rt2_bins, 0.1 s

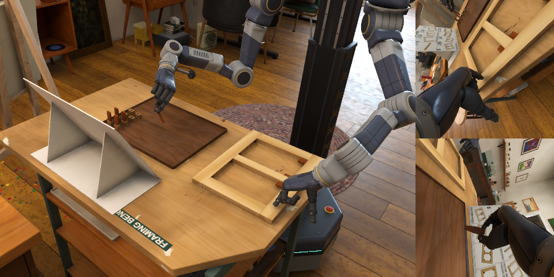R 562 -312 118, 64 -3 -76, 44 83 33, 5, tips 15 33 124, 16 61 125, 7 45 63, -10 42 56, -22 42 51. L 611 252 38, 24 8 -97, -2 100 8, 67, tips 15 9 124, 15 -102 125, 6 -44 74, -10 -40 66, -22 -39 59. Base. Camera 1358 513 778, -66 -50 -56, -62 78 3

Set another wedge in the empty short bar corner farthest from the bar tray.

0 129 150 126 142 138 113 255 128 128 128 128 128 128 128 128 128 128 128 128 128 128 128 128 128 128 129 128 128 78 128 128 128 128 128 128 128 128 128 128 128 128 128 128 128 128 128 128
